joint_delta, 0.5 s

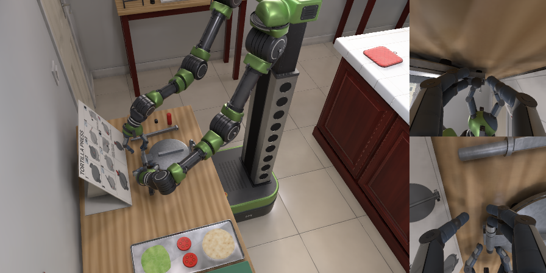R joints -36 36 59 -16 -57 -140, 635 173 916, -1 18 -98, -100 -6 0, 30, tips 0 -24 146, 12 23 147, -12 23 147. L joints 28 27 59 63 -77 159, 611 290 910, -8 -82 -57, 100 -7 -4, 30, tips 0 24 145, 12 -23 147, -12 -23 147. Torso joints 683. Base. Camera 640 1238 2133, -20 -64 -74, -96 28 2

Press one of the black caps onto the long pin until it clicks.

R500500500500500500499t500500500i500500500m500499500 L456451681317505524499t500500500i500500500m500500500 B500500500
